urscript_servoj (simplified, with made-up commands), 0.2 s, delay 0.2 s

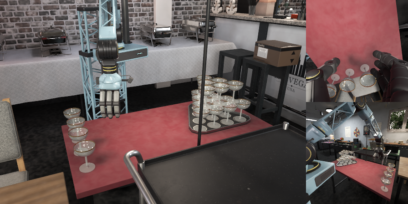R joints 33 45 -1 89 1 45 7, 681 -421 198, 1 -1 -100, 74 -67 1, 102, tips 0 -62 176, 30 54 178, 0 63 178, -30 55 179. Torso joints 551. Base. Camera 1633 -997 689, -70 61 -39, 66 75 -1
servoj([0.5795, 0.7880, -0.0246, 1.5475, 0.0239, 0.7937, 0.1177])
rq_move(84)
set_thumb([0.000, -0.062, 0.176])
set_index([0.030, 0.054, 0.178])
set_middle([0.000, 0.063, 0.178])
set_ring([-0.030, 0.055, 0.179])
set_torso([0.551])
set_base([0.000, 0.000, 0.0000])

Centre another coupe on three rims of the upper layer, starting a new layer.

servoj([0.6880, 0.8646, -0.0550, 1.4339, 0.0604, 0.8343, 0.1025])
set_ring([-0.030, 0.054, 0.179])
